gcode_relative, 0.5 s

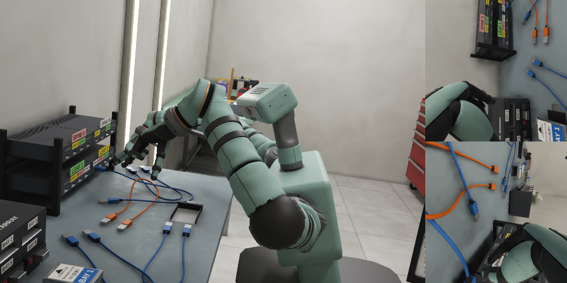R 665 -172 98, 71 3 -71, -5 100 0, 2, tips 13 28 105, 14 47 105, 6 37 56. L 447 346 261, 28 41 -87, -82 57 0, 59, tips 13 10 103, 13 -86 105, 5 -37 63. Base. Camera 204 1256 561, 10 -97 -23, -98 -13 11

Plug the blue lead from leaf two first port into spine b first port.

T1 G91 G1 X-33.3 Y77.9 Z-0.3 A0.0 B-0.1 C17.7 S26.5
T1 M100 (thumb) -0.1 -12.8 0.0
T1 M100 (index) -0.6 14.4 1.0
T1 M100 (middle) -1.0 0.2 4.8
T2 G91 G1 X0.6 Y0.2 Z-0.3 A0.0 B0.0 C0.0 S59.1
